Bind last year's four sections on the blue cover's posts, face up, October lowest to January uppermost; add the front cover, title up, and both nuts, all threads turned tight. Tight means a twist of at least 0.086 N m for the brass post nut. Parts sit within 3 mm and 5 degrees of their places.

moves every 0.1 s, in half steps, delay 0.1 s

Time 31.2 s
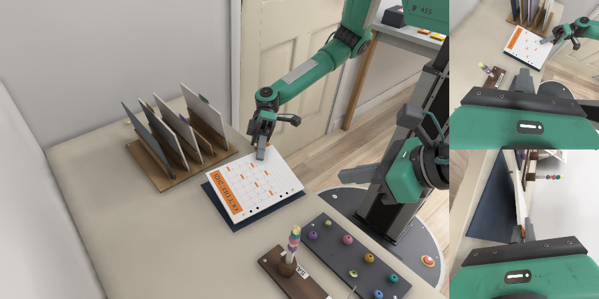C542 R521639389482522404515404476015e604601494 L552601341443567547564500577000e638513260

R506504495522500514538
R506508495526500516500
R507510497528500515500
R504508508525500513500
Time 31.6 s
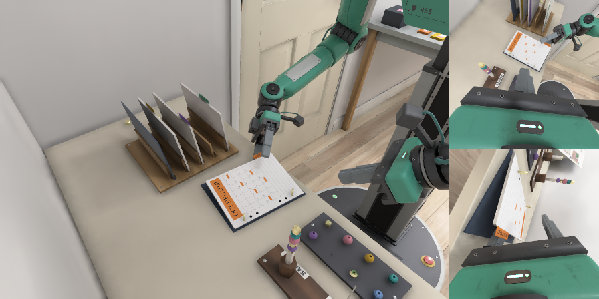C542 R522640388478537409525412459075e601599499 L552601341443567547564500577000e638513260

R502502518519500511500
R501498530514500508500
R504490535514500508500
R517466532515498511500
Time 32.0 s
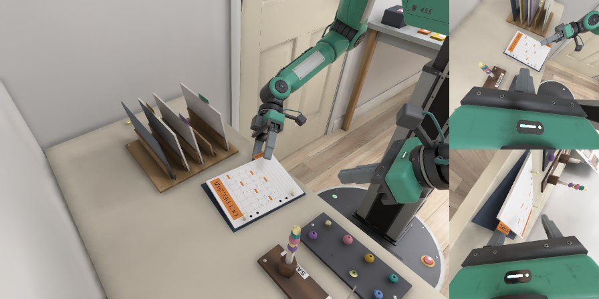C542 R522641392476546415530420448075e602597502 L552601341443567547564500577000e638513260

R524438518516496512495e539490504
R514418498515490513500
R496408475512482514493
R479408458508476513500
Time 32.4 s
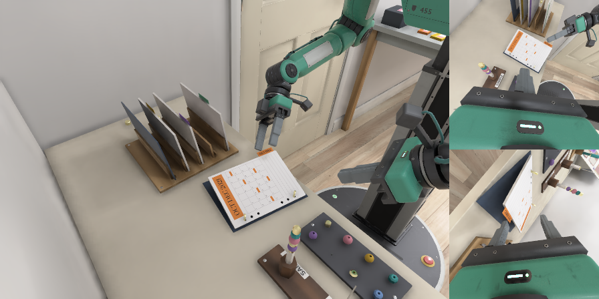C542 R525630396474553419538429441070e608595503 L553601341443567547564500577000e638513260

R467412449503472512494
R462416450502468514500
R459420454502466514495e362510482
R456430466502466514500e366498485
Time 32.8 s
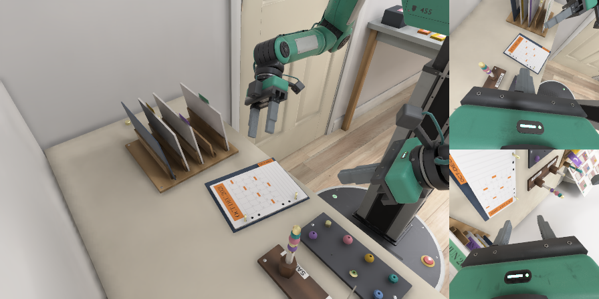C542 R519612386485555418556436447057e587599502 L552601341443567547564500577000e638513260

R454442479501466513496e372484489
R449456493502464514500e384472498
R446468503502464514497
R443476514502464514500
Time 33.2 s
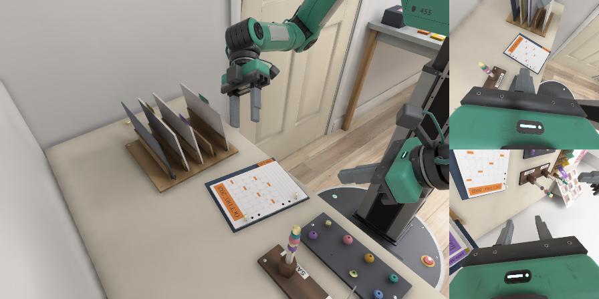C542 R509600381500556417573444462048e561596500 L552601341443567547564500577000e638513260

R442484520502466514500
R440490526502466514500
R442494530502466514496
R441496531502466514500
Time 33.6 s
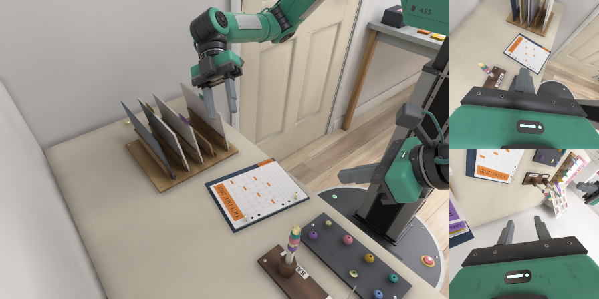C542 R495597385517558421587453485041e540587500 L552601341443567547564500577000e639513260

R441498531502466514500
R439498533504464515500
R441496534504464515496
R439496533504466515500
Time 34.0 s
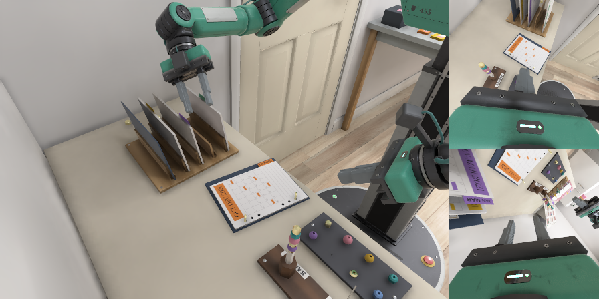C542 R484597391529562427592462504041e531582498 L552601341443567547564500577000e639513260

R439498533502466514500
R442498532502466514500
R439498533504466515496
R438498534504466515500
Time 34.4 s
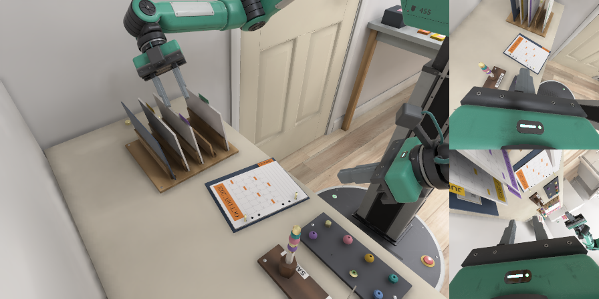C542 R471597397540566437592471527037e520575492 L552601341443567547564500577000e639513260

R439500537504466515500
R436506541504466515500
R437514543504468515497
R446526548502476511500
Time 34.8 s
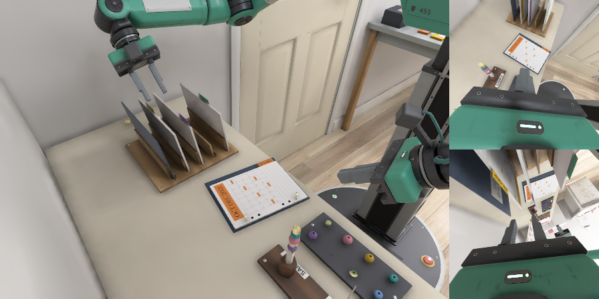C542 R457598405547572449585479549033e510568484 L552601341443567547564500577000e639513260

R458536551503484507500
R473538545
R487530532500498503500
R496516516
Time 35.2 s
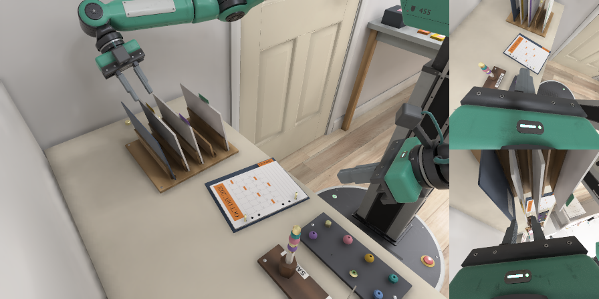C542 R447605415550575457578482559030e505564479 L552601341443567547564500577000e639513260

hold
hold
hold
hold
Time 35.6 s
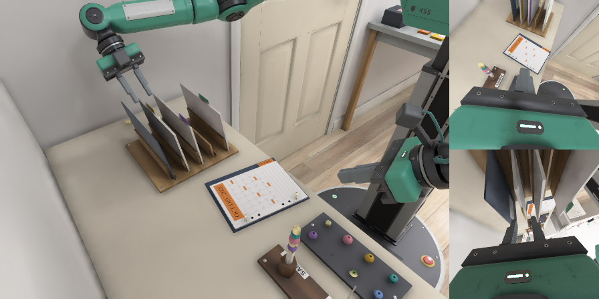C542 R446607417549575456579483559030e505564479 L552601341443567547564500577000e639513260

hold
R506496499
hold
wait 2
R506516502
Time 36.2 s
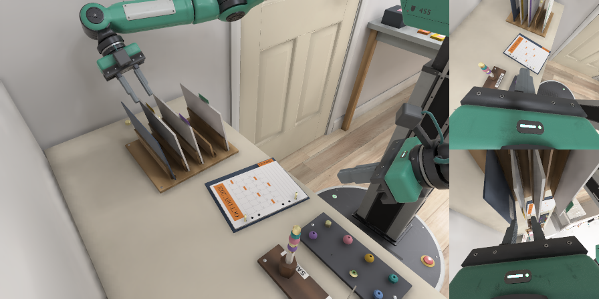C542 R446607417549575456579483559030e505564479 L552601341443567547564500577000e639513260

R508534503
R511550505
R511552505
R511548505
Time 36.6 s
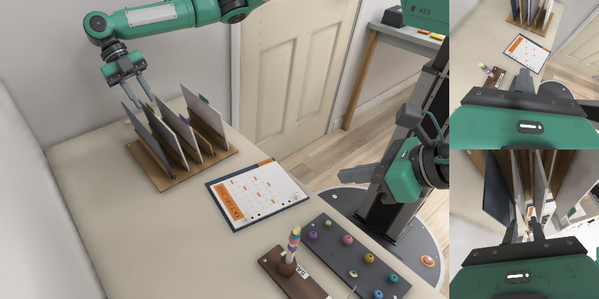C542 R447613417549575456579483559030e506566479 L552601341443567547564500577000e639513260

R509536504
R506520502
R504504501
hold
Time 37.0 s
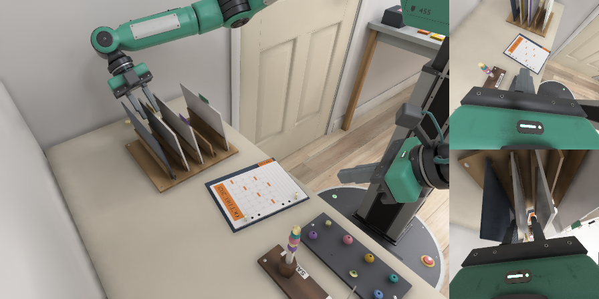C542 R449622418550575456579483559030e507568478 L552601341443567547564500577000e639513260

R503496500500500500470
hold
hold
hold
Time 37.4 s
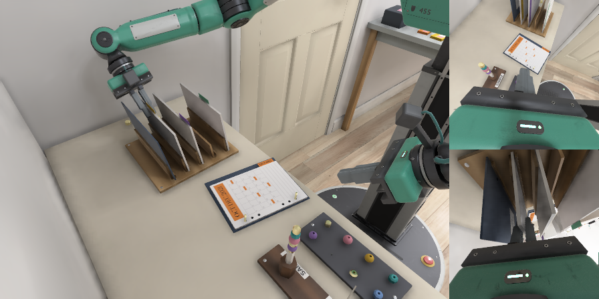C542 R448621418550575456579483559004e507568478 L552601341443567547564500577000e639513260

hold
hold
R501478498
R499454494
R504428481
